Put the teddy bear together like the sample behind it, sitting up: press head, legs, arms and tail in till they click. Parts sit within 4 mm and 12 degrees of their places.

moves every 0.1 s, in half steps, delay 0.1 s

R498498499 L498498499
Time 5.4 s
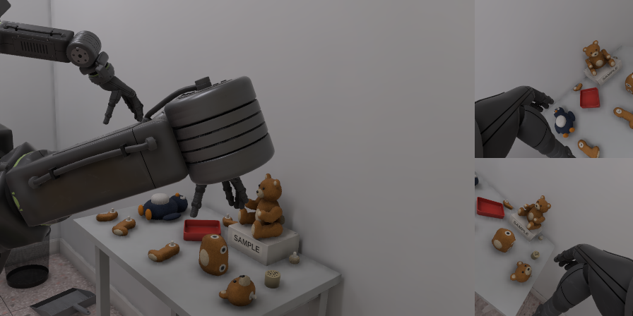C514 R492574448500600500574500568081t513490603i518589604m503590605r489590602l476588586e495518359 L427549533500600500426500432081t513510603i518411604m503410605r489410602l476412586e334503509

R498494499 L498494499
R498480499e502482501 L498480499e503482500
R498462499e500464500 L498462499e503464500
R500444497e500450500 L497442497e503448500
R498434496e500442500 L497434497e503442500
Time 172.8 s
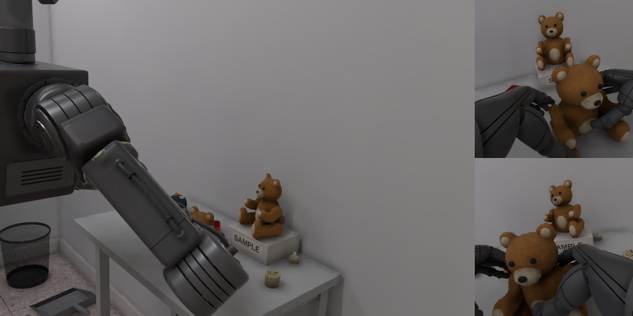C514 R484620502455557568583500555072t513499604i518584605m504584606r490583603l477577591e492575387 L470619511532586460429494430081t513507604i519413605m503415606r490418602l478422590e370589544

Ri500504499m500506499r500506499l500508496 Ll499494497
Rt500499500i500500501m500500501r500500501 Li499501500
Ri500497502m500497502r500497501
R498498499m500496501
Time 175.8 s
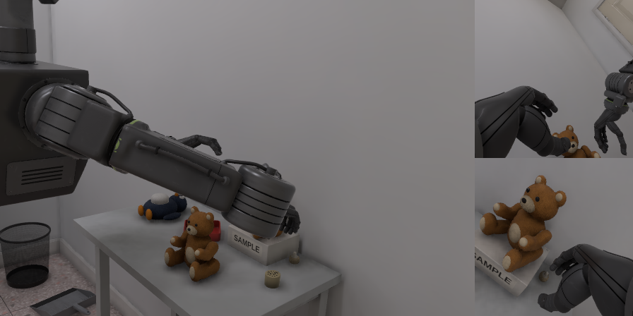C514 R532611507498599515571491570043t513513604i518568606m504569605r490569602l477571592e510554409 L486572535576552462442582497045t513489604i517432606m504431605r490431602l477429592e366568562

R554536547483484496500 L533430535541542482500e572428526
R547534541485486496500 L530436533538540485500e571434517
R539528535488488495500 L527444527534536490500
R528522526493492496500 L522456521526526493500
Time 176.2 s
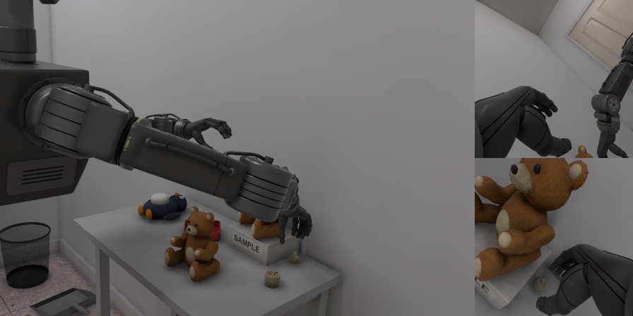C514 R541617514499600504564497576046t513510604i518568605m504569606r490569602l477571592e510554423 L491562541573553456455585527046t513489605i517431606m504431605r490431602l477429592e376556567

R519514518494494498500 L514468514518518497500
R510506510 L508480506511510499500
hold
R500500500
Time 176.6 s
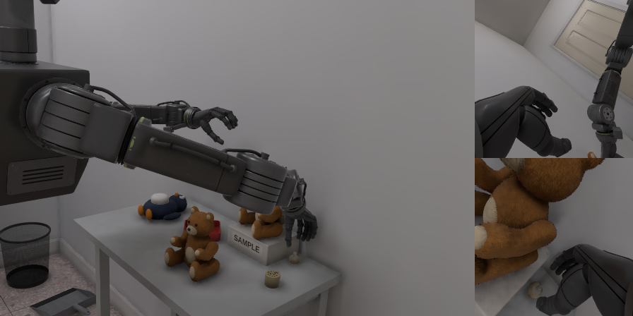C514 R545620518500600500561500579046t513510604i518568605m504569606r490569602l477571592e509554430 L494556544569556454462582543046t513489605i517431606m504431605r490431602l477429592e383549568

L498498499
hold
hold
R498506499
R498516499
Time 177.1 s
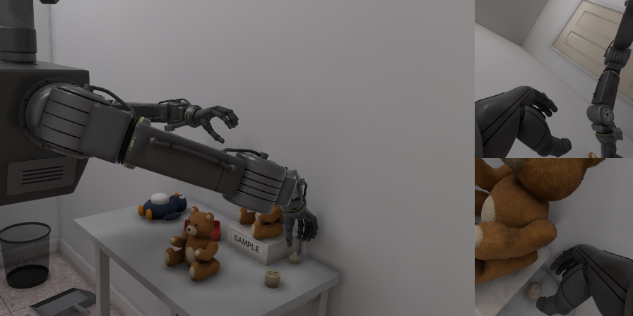C514 R545620518500600500561500579046t513510604i518568605m504569606r490569602l477571592e509554431 L494556544569557454462581544046t513489605i517431606m504431605r490431602l477429592e384549568

R498530499
R498542499
R500550497
R498552496
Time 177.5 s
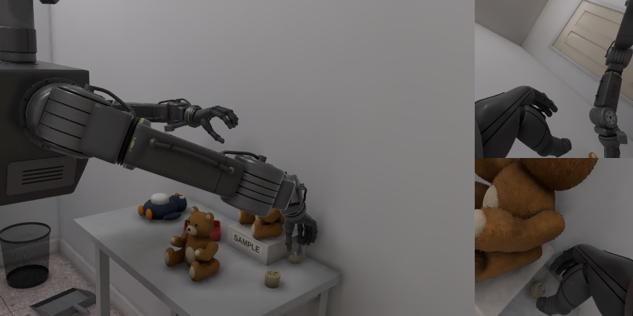C514 R545624518500600500561500579046t513510604i518568605m504569606r490569602l477571592e508556432 L494556544569557454462581544046t513489605i517431606m504431605r490431602l477429592e384549568

R497546497
R497536497t500503500i500497500m500497500r500497500l500497500
R498524499t500509500i500492500m500491500r500492500l500491500
R498514499t500512500i500488500m500487500r500488500l500487500
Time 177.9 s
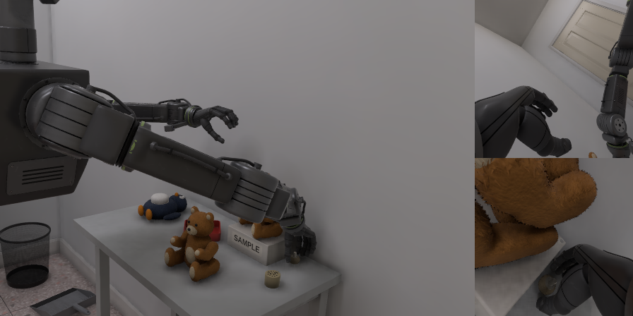C514 R545632518500600500561500579045t513510604i518568605m504568606r490569602l477570592e506560434 L494556544569557454462581544046t513489605i517431606m504431605r490431602l477429592e384549568

Rt500511500i500488500m500488500r500488500l500488500
Rt500506500i500495500m500494499r500495500l500495500
Rt500499500i500499500m500499499r500494500l500496500
Rt500506498i500497499m500498499l500496500
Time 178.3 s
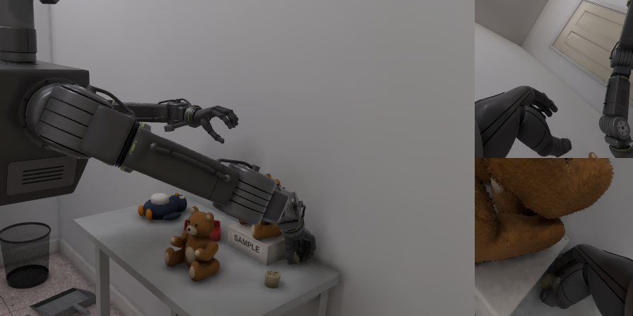C514 R546634518500600500561500579023t513520605i518557606m504556606r490556602l477556592e505561435 L494556544569557454462581544046t513489605i517431606m504431605r490431602l477429592e384549568

Rt501513496i500494498m500496498r500496500
Rt501516496i500492498
R498496499t501514496m500495498
R497486497502500501500t501514496i499491497m500493498r500498500l500499500
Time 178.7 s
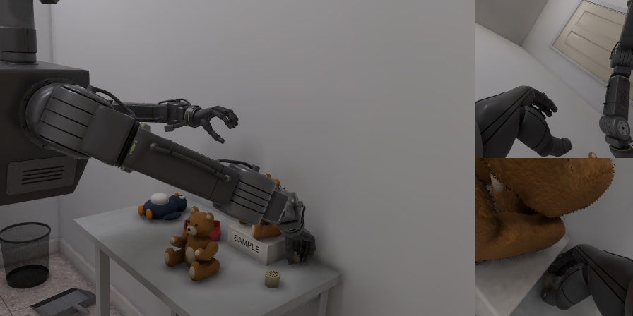C514 R546634518500600500561500579021t513522604i518556605m503556605r490551602l477553592e505561435 L494556544569557454462581544046t513489605i517431606m504431605r490431602l477429592e384549568

R498470496504502501500t501514496i499490497
R498448493510506503500l500499500
R497426487516510506500e522468454
R498404480527516512500e525466435
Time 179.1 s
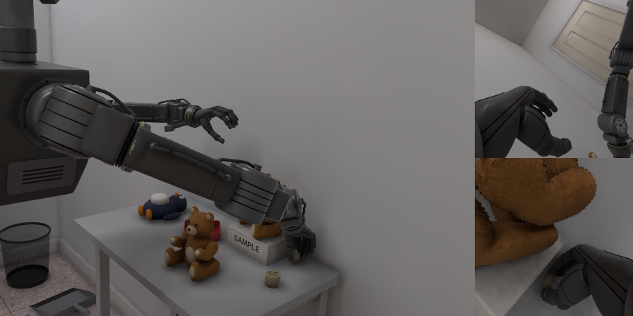C514 R546631518499600502562499579021t513522604i518556605m503556605r490550602l477552592e506560433 L494556544569557454462581544046t513489605i517431606m504431605r490431602l477429592e384549568

R498390475536522516500
R496386471543528520500
R494386472548532521500
R492394472549532522500
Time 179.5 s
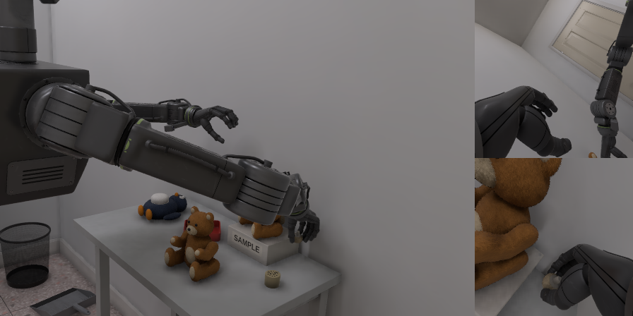C514 R545615515494598519570491571021t513522604i518556605m503556605r490550602l477551592e510555420 L494556544569557454462581544046t513489605i517431606m504431605r490431602l477429592e384549568

R489402478549532522500
R486412483548530521500
R483420486546530520500
R480428489544528518500
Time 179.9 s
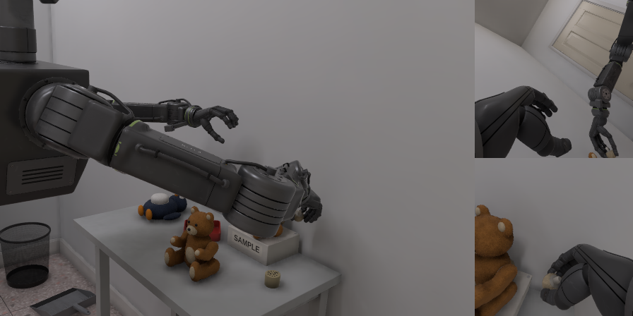C514 R544599513488589545583484554021t513522604i518556605m503556605r490550602l477551592e510554408 L494556544569557454462581544046t513489605i517431606m504431605r490431602l477429592e384549568

R478434492543528517500
R477438497542526519500e486522470
R474442500542526519500e484528479
R471446504542526519500e482536488
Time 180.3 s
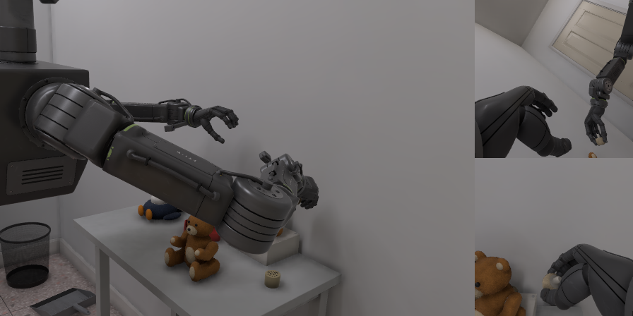C514 R541588512489574566592482536021t513522604i518556605m503556605r490550602l477551592e507557401 L494556544569557454462581544046t513489605i517431606m504431605r490431602l477429592e384549568

R466448506544528518500e477546494
R461450509546530520500
R457450514549532519500
R451454519552534522500
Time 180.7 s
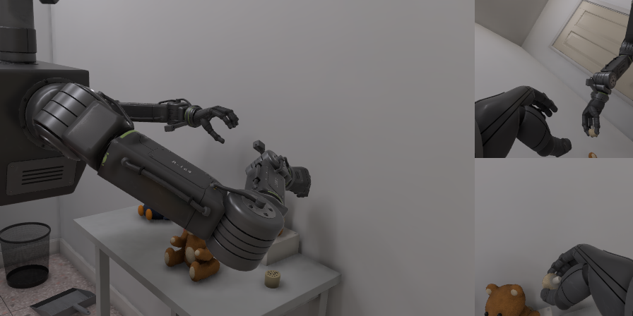C514 R537579513493556583597486518021t513522604i518556605m503556605r490550602l477551592e504564399 L494556544569557454462581544046t513489605i517431606m504431605r490431602l477429592e384549568

R447456524555536522500
R440462529556536523500e439598559
R438466532556536523500e429600574
R437472536553536523500e419596586
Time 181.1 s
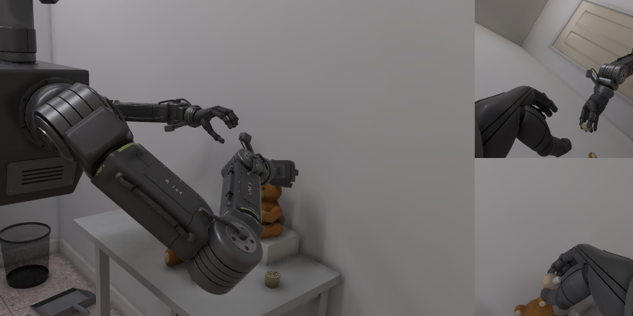C514 R529571517505531595600496497021t513522604i518556605m503556605r490550602l477551592e496577404 L494556544569557454462581544046t513489605i517431606m504431605r490431602l477429592e384549568

R434476539552534522500e408590596
R432482542550534521500e392584603
R430486544549532519500e382574605
R431492547546532520500e380558606
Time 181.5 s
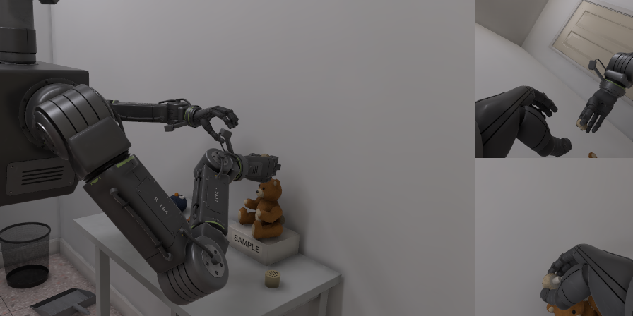C514 R520566524521505598597511479021t513522604i518556605m503556605r490550602l477551592e483592417 L494556544569557454462581544046t513489605i517431606m504431605r490431602l477429592e384549568

R433496546544530518500e388540599
R438498544540526517500t500515496
R444498540535522514500
R456500528525516510500
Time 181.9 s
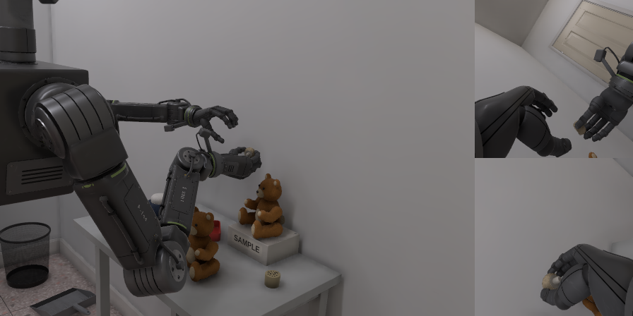C514 R510565531537484592590528468021t513522604i518556605m503556605r490550602l477551592e465600433 L494556544569557454462581544046t513489605i517431606m504431605r490431602l477429592e384549568

R468500520518512507500
R481498510
R491498505506504502500
R496498499
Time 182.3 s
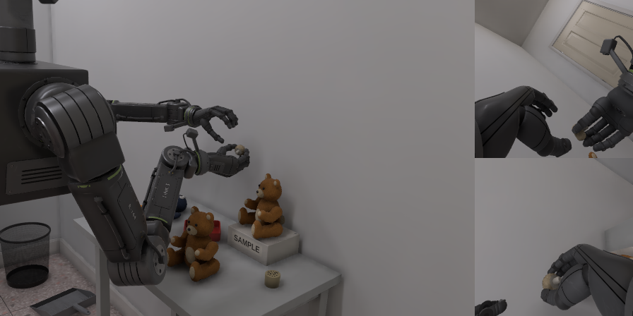C514 R504565535545476586586536465021t512522604i518555605m503556605r490550602l477551592e456600440 L494556544569557454462581544046t513489605i517431606m504431605r490431602l477429592e384549568

hold
hold
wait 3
R504500495
hold
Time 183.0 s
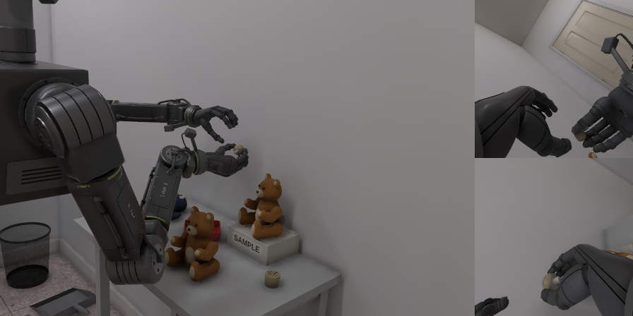C514 R504565535546475585586537465021t512522604i518555605m503556605r490550602l477551592e456600441 L494556544569557454462581544046t513489605i517431606m504431605r490431602l477429592e384549568

hold
hold
hold
L504502495
L509508492
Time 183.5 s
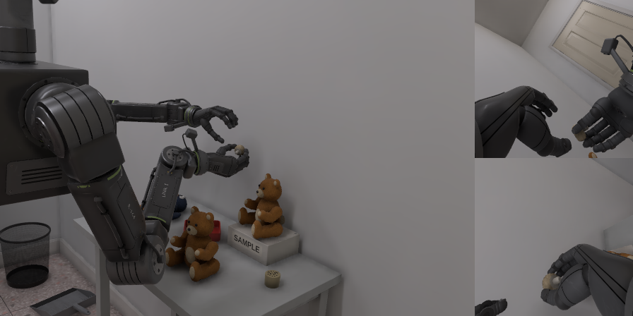C514 R504565535546475585586537465021t512522604i518555605m503556605r490550602l477551592e456600441 L494556544569557454462581544046t513489605i517431606m504431605r490431602l477429592e384549568

L516514487498500499500
L522520482
L529526477497500500500
L534530474
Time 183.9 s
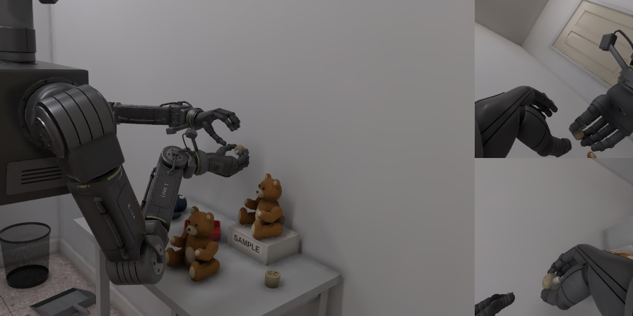C514 R504565535546475585586537465021t512522604i518555605m503556605r490550602l477551592e456600441 L496558543569556454462582544046t513489605i517431606m504431605r490431602l477429592e386550567

L534530474
L533526475t500497500i500503500m500503500r500503500l500503500
L528520479t500492500i500508500m500508500r500508500l500509500
L520516482t500488500i500512500m500512500r500512500l500512500
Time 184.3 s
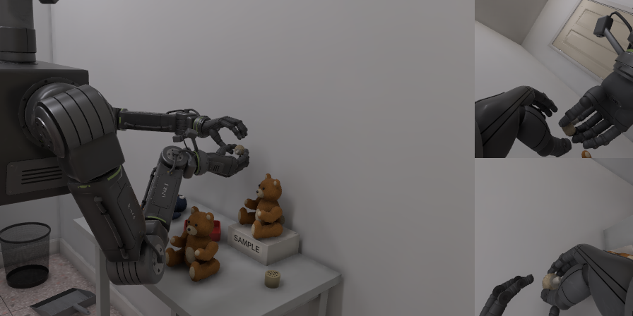C514 R504565535546475585586537465021t512522604i518555605m503556605r490550602l477551592e456600441 L502562540568556453462582543045t513489605i517432606m504432605r490431602l477430592e391553564

L512510489t500489500i500513500m500512500r500512500l500512500
L506504492t500490500i500507500r500506500l500505500
L502502494t500496500i500501499m500505500r500506500l500505500
Lt500497499i500505499m499500500r500506500l500505500
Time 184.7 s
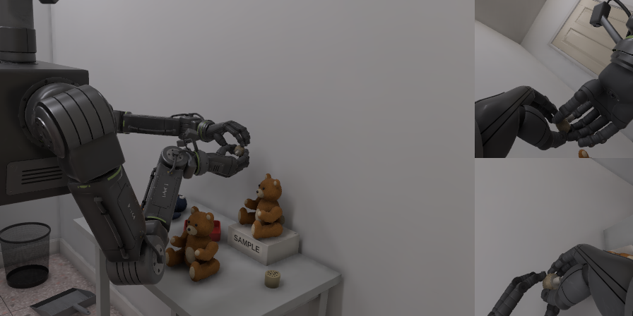C514 R505565535546475585586537465021t512523604i518556605m503556605r490550602l477551592e456600441 L504564538569556453462582543022t513478605i518443606m504445605r490444602l477443592e394554563

Lt501492497i500509498m500500499l500505500
Rt503514496m501493498 Lt501486495i500512497m500502498
Lt502485495i500512497
Lt502485496i499513497m500503500r500501500l500501500
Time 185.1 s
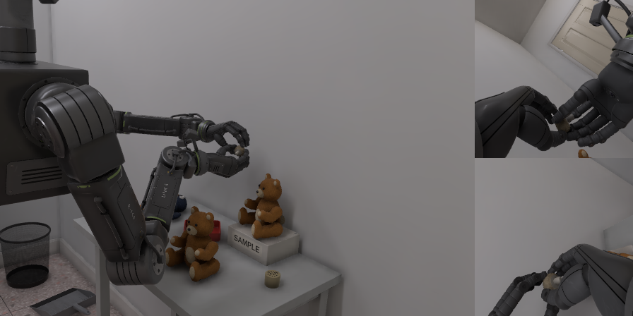C514 R505565535546475585586537465021t512523604i518556605m503556606r490550602l477551592e456600440 L504565538569556453462582543019t512477604i518443606m504447604r490450603l477449592e394555563

Rt501511497i499493498m500495498 Li499514496
Rt500504499i500497499m500498499 Lm500501500
R498498496t499499500i500501500m500501500r500501500l500501500 Lt503487496
Rt500498500m500501500r500502500l500502500
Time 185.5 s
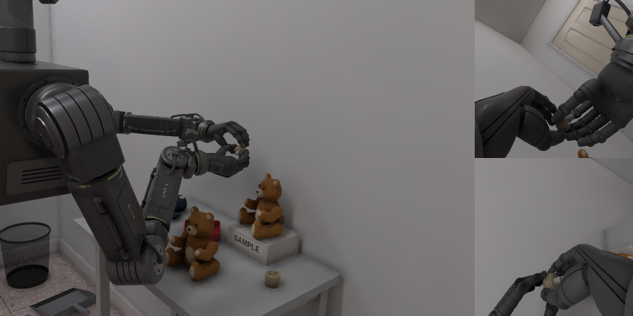C514 R504565535546475585586537465021t513523604i518557605m503557606r490550602l477551592e456600440 L504565538569556453462582543017t512475604i518443606m504450604r490451603l477449592e394555563

Rt500498500i500501500m500501500r500503500l500503500
Rt500497500i500502500m500502500r500503500l500503500
Rt500494500i500505500m500506499r500507500l500507500
Rt500490500i500511500m500511499r500515500l500513500
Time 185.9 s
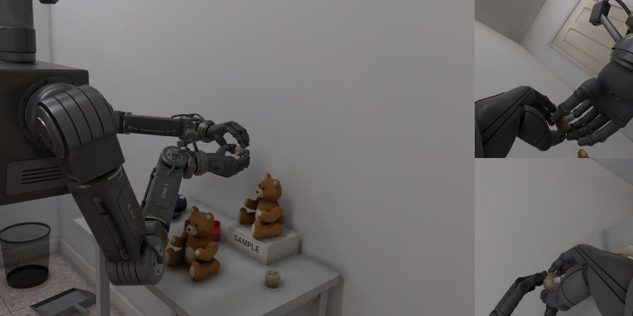C514 R504565535546475585586537465026t512520604i518559605m503559606r490552602l477554592e456601440 L505565538569556453462582543017t512475604i518443606m504450604r490451602l477449592e394555563

Ri500508500m500508499l500512500
Rm500504500r500510500l501508500
Rl500505500
Lt504486496
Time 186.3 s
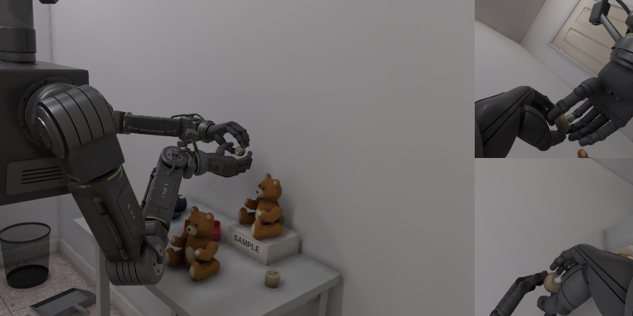C514 R504565535546475585586537465045t512511604i518568605m503569605r490567602l477568592e456601440 L505565538569556453462582543017t512475604i518443606m504450604r490451602l477449592e394555563

hold
hold
R498498496
hold
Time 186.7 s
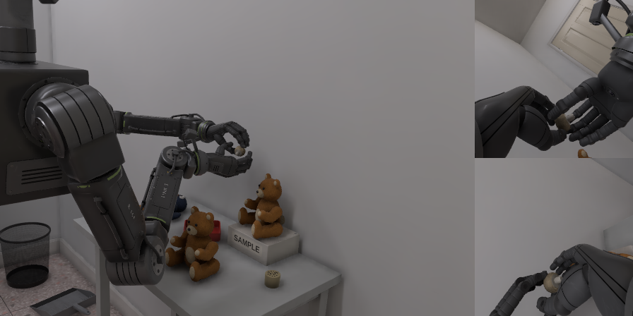C514 R504565535546475585586537465046t512510604i518568605m503569605r490569603l477570592e456601440 L505565538569556453462582543017t513476604i518443606m504450604r490451602l477449592e394555563

hold
R496500492
R493502486
R489510473498500499500 L498500496502502501500
R484518456495498496500e501514454 L498504493502502504500
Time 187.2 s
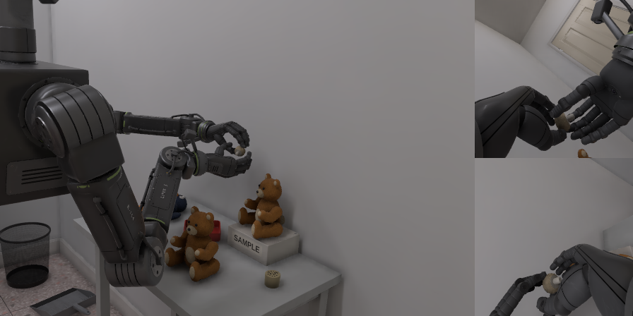C514 R504565534546475585586537465046t512510604i518568605m503569605r490569603l477570592e455601440 L505565538569556453462582543017t513476604i518443606m504450604r490451602l477449592e394555563

R484534435488498490500e505518424 L496518486503506515500
R487548415480496483500e511518395 L494536479504508527500
R493564398469494477500e501516369 L489562470510512542500
R499572388462492471500t500504501i500497500m500497500r500497500l500498500e479512356 L485586462514514555500
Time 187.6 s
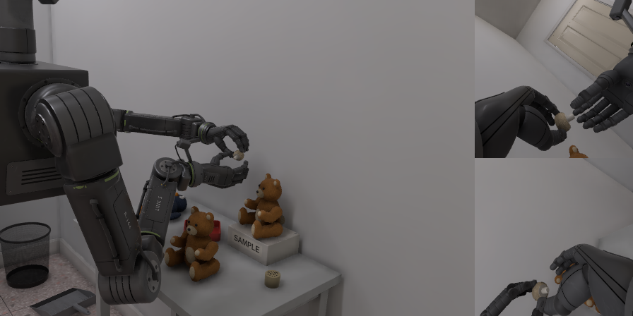C514 R502571524543479588588530463046t512510604i518568605m503569605r490569603l477570592e456604429 L504569536562562452457578545017t513476604i518443606m504450604r490451602l477449592e395553563

R504576382454490465500t500506501i500495500m500495500r500495500l500496500e462502347 L483606458518514564500
R505576377448490460500t500505500i500495500m500495500r500495500l500496500e475486342 L483620455521514566500
R503572376440488456500t500505500i500495500m500495500r500494500l500496500 L483628455523510563500
R502568378437488454500t500504500i500495500m500495500r500494500l500496500 L483634458526508560500
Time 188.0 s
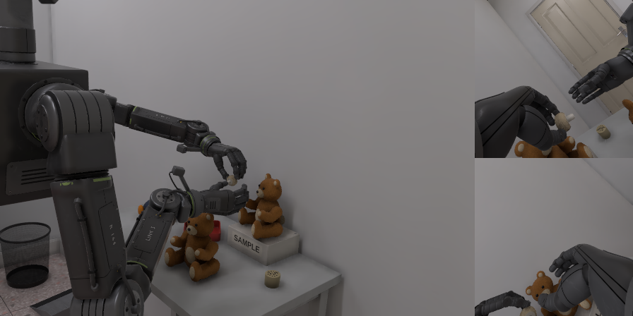C514 R502584505536495593593503464035t512516605i518563605m503564605r490564603l477566592e452604405 L501586529534582454438556555017t513476604i518443606m504450604r490451602l477450592e400547562

R497562384433486450500t500504500i500495500m500495500r500494500l500496500 L485636459528504557500
R488558395431486448500t500504500i500495500m500495500r500494500l500496500e540424367 L485636462529502553500
R478552410429486447500t500505500i500495500m500495500r500494500l500495500 L484634463529500547500
R469548428429486447500t500505500i500495500m500495500r500494500l500495500 L485628467528498541500t504487496i499515496
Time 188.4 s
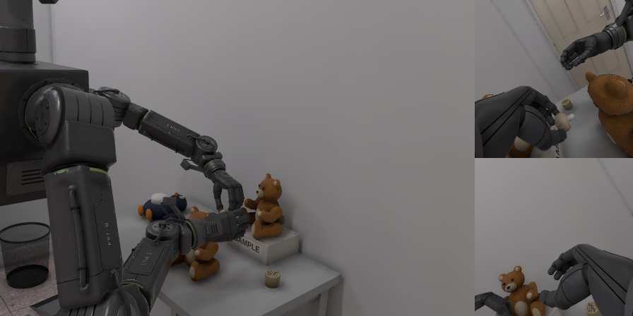C514 R501595487531520593591466477024t513520605i518557605m503558605r490556603l477561592e456595381 L498609523505594466427526563017t513476604i518443606m504450604r490451602l477450592e411545557

R457544449431486448500t500505500i500495500m500495500r500494500l500495500 L487612471526498532500
R447544467434488451500t500505500i500495500m500495500r500494500l500495500 L489590478521496525500
R439542486439488455500t500505500i500495500m500495500r500494499l500494500 L491562485516498516500
R435542501443488459500t500505500i500495500m500495500r500494499l500494500e496500499 L495538491
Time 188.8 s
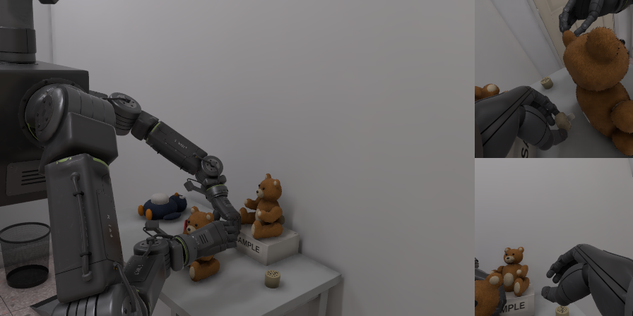C514 R495603479534545583578438501012t513526605i518551605m503551605r490549603l477555592e460586369 L495626519488597479423504564017t515476604i518443606m504450604r490451602l477450592e420548548

R428544516448490462500t500505500i500494500m500495500r500494500l500494500e487516513 L497518495505500504500
R423546527454490465500t500505500i500494500m500494500l500494500
R417550538455490466500t500505500i500494500m500494500r500498500l500494500
R412552547457490467500t500505500i500497500m500498500
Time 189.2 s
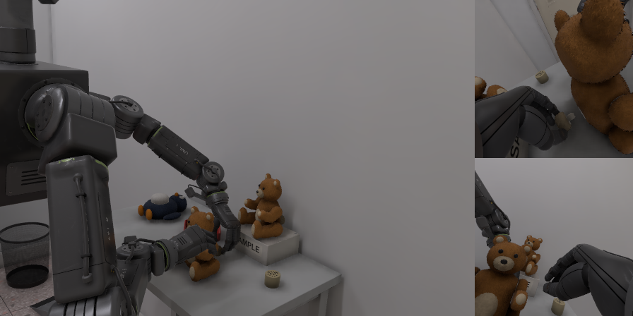C514 R485611480541559570563427524000t513532605i518544606m503545606r490542602l476547592e458587369 L495630518485597481423500564017t515476604i518443606m504450604r490451602l477450592e422549545

R416556555460490470500t500506498i499495498m500498499
R423558559465492476500t501510497i499494498m500497499
R445558558472494480500t501510496
R468554554480496486500t501505499i500496499m500498500
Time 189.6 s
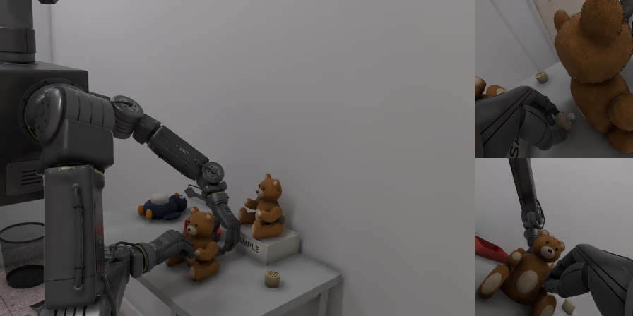C514 R472620488548565559550425543000t512536604i518543606m503542605r490542602l477544592e450595377 L495630518485597482423500564017t515476604i518443606m504450604r490451602l477450592e422549545

R492548545t501503499i500497499m500499500 Lt501486496
R508540535
R512530526497498500500t501503499i500498499m501500499
R512522517
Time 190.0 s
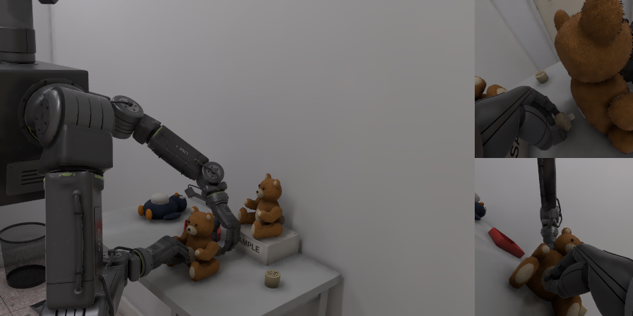C514 R471628496551566555546425548000t512535605i518542606m503541606r490542602l477544592e447600386 L495630518485597482423500564017t514476604i518443606m504450604r490451602l477450592e422549545

R507512511
Rt501505499m500499500
hold
Rt501504499
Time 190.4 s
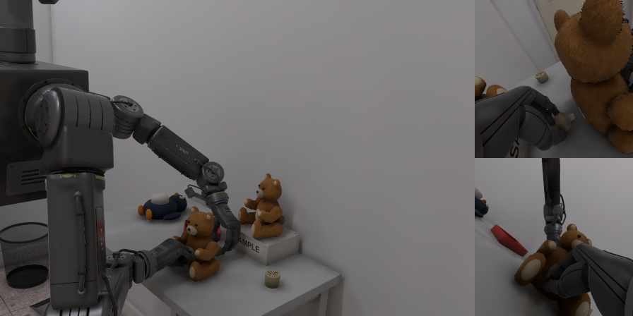C514 R472630498550567555546426549000t512534605i518541605m504542605r490542602l477544592e447601388 L495630518485597481423500564017t513476604i518443606m504450604r490451602l477450592e422549545

Rt500503499i500501500
hold
hold
hold
hold
R497500500
hold
hold
R497498500
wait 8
Lt503487496i499515495
hold
hold
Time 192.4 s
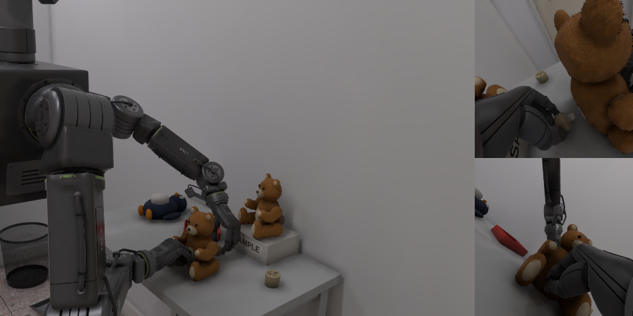C514 R472630498550567555546426549000t512534605i518541605m504541605r490542602l477544592e447601389 L495630518485597481423500564017t513476604i518443606m504450604r490451602l477450592e422549545

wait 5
Rt501504499i500499500
hold
hold
hold
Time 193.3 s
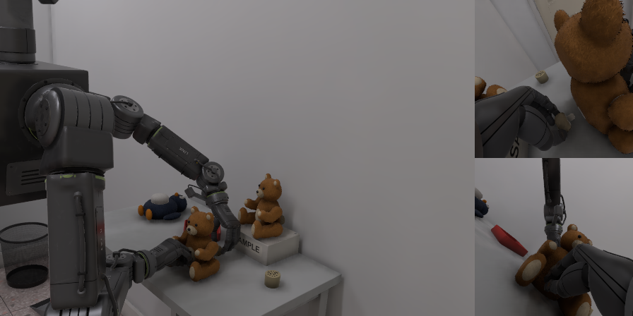C514 R472630498550567555546426549000t512535605i518543606m504541605r490542602l477544592e447601388 L495630518485597481423500564017t514477604i518444606m504450604r490451602l477450592e422549545

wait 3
Rt501504499i499498499
L496498499
L491498495
R500500500t501505498i500497499 L486496491503500500500
L483496489
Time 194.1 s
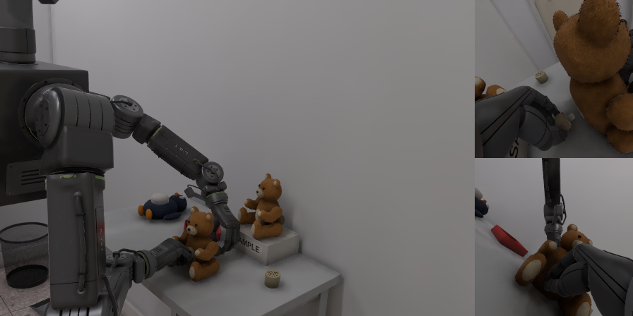C514 R472630498550567555546426549000t512535605i518543606m504541605r490542602l477544592e447601388 L495630518485597482423500564017t514477604i518444606m504450604r490451602l477450592e422549546

R500500503 L485496487
R500498503t501505499i499496499 L485498487
R500498503 L486498489
R502498501 L488498490
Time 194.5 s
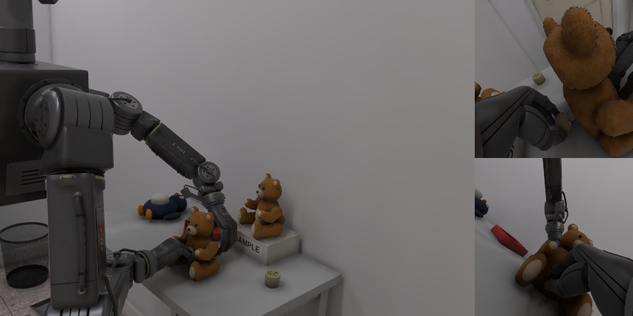C514 R472630498550567555546426549000t512536605i518543606m504542605r490542602l477544592e447601389 L492630516485597483423500564017t514477604i518444606m504450604r490451602l477450592e421547547

Rt500503499i500497499 L491498492
Rt501502499i500498499
Rt500502499
hold
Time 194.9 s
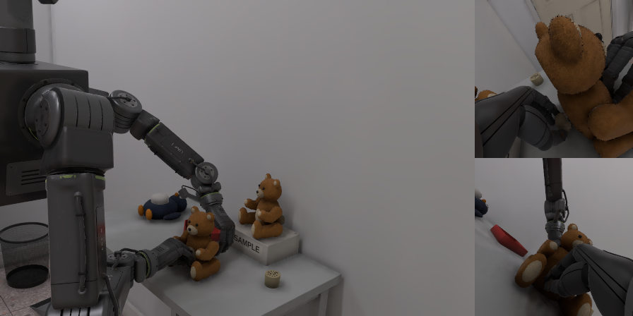C514 R473630498550567555546426549000t512534605i518542605m504541605r490542602l477544592e447601389 L491630515485597483423500564017t514477604i518444606m504450604r490451602l477450592e420546548

Rt501504499
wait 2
Lt503478492i498519493m500502499
Lt505466484i498525489m500506497
Rt501504499 Lt505462480i499528487m500507497
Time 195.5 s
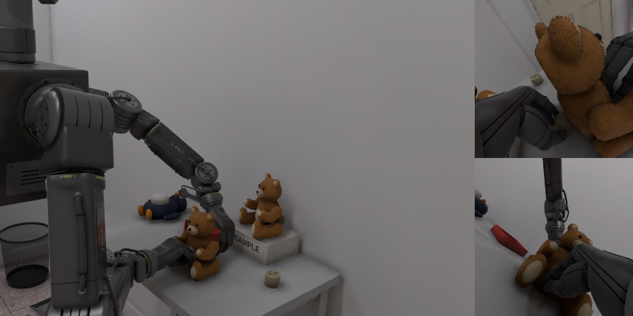C514 R473630498550567555546426549000t512534605i518541605m504541605r490542602l477544592e448601389 L491630515485597483423500564016t514476604i517444606m504451603r490451602l477450592e420546548

Lt506463480i498530486m500506498r500502500l500502500
Ri500501500 Lt506466482i495533485r500503500
Rt500503499 L498498499l500502500
L497498497i498535484
